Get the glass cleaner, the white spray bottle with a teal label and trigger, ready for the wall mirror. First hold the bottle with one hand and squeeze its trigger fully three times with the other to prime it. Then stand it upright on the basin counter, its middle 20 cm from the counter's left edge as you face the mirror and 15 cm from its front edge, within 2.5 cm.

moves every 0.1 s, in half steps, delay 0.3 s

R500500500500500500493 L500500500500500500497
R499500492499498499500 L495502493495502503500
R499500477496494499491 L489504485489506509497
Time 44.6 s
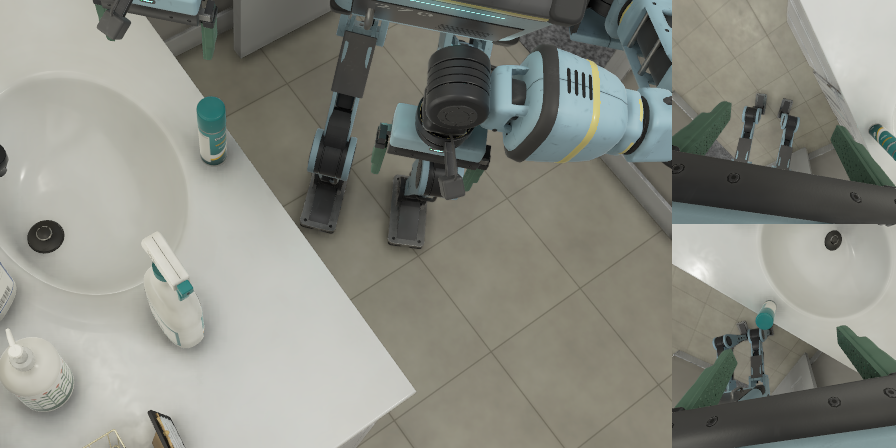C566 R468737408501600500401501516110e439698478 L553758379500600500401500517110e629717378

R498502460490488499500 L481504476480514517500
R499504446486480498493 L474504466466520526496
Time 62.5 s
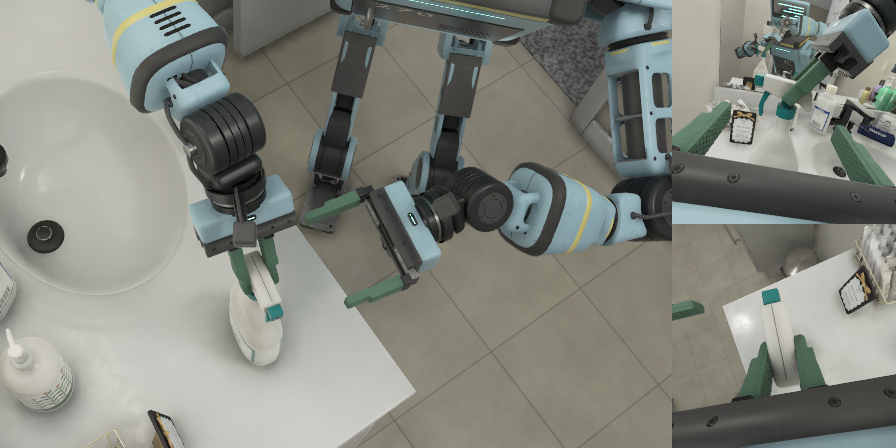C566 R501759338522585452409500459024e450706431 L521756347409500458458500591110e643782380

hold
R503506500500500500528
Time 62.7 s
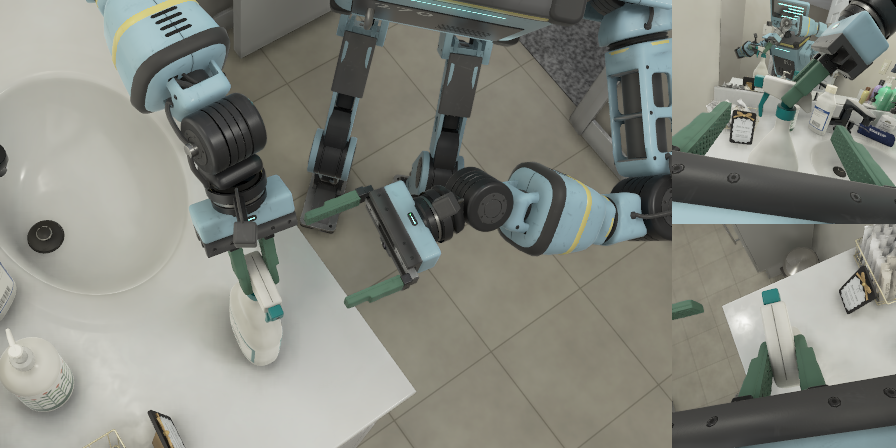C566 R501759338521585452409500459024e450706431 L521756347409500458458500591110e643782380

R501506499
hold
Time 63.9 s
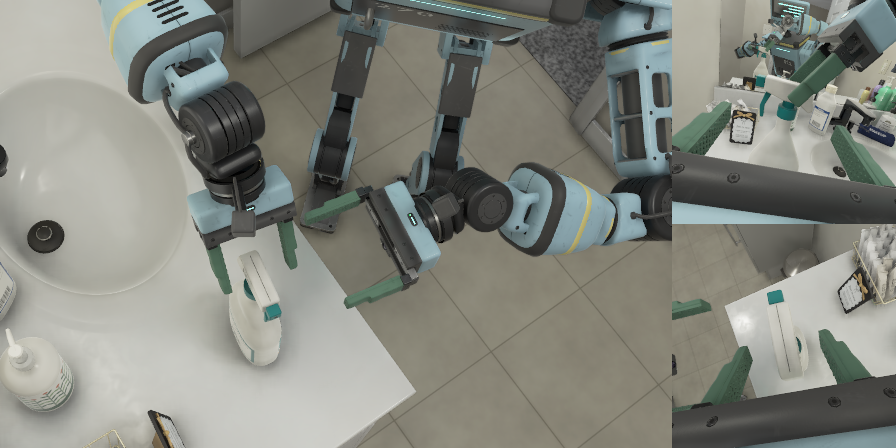C566 R501756340522585452409500459074e449704433 L521756347409500458458500591110e643782380

R495468512
R496478507
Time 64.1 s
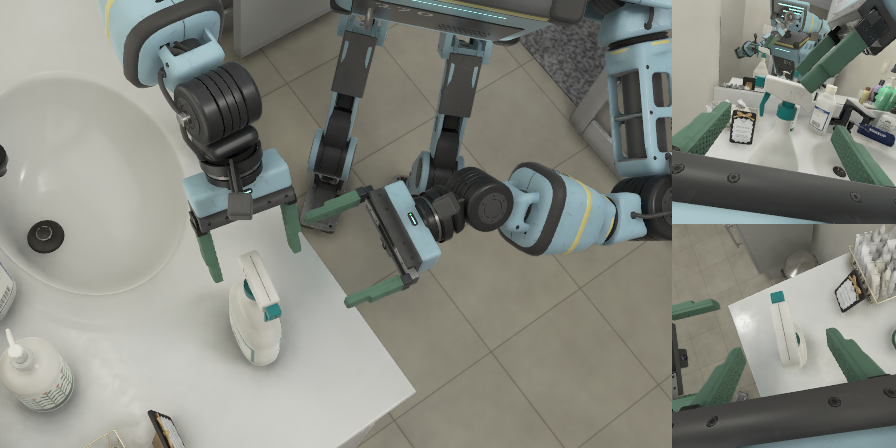C566 R499748342522585452409500459095e449703435 L521756347409500458458500591110e643782380

hold
hold
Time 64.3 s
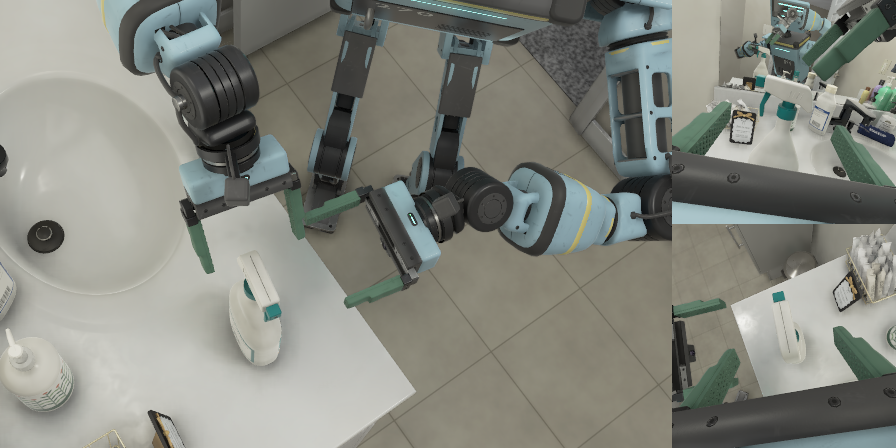C566 R499744344522585452409500459110e449702437 L521756347409500458458500591110e643782380

hold
hold
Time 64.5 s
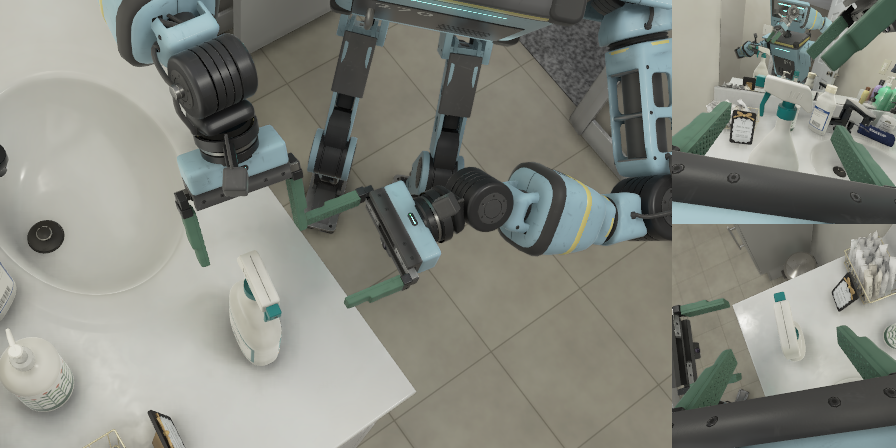C566 R498741345522585452409500459110e448701438 L521756347409500458458500591110e643782380

hold
hold
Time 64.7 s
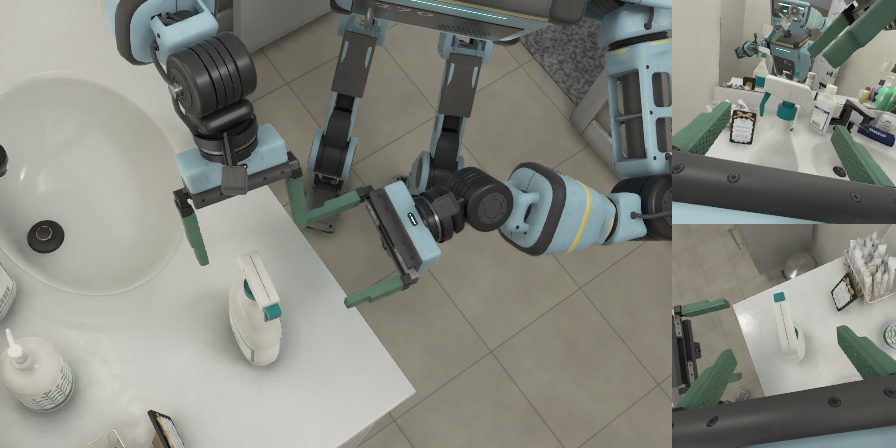C566 R498741345522585452409500459110e449701438 L521756347409500458458500591110e643782380

hold
hold
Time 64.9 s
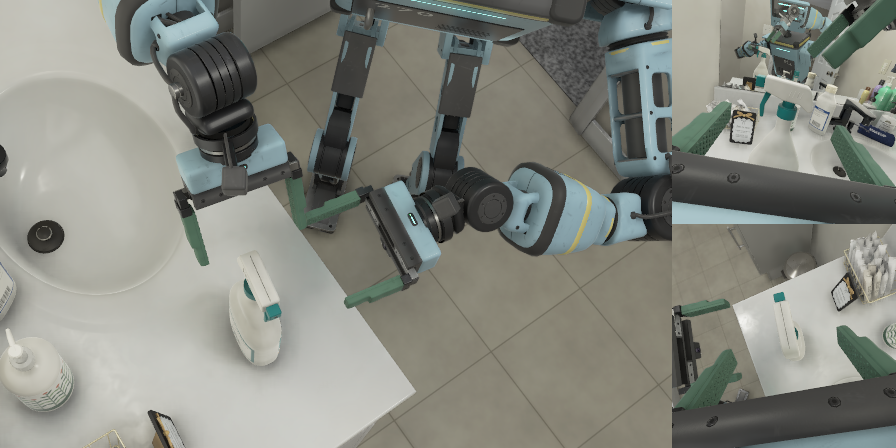C566 R498741345522585452409500459110e449701438 L521756347409500458458500591110e643782380

hold
hold
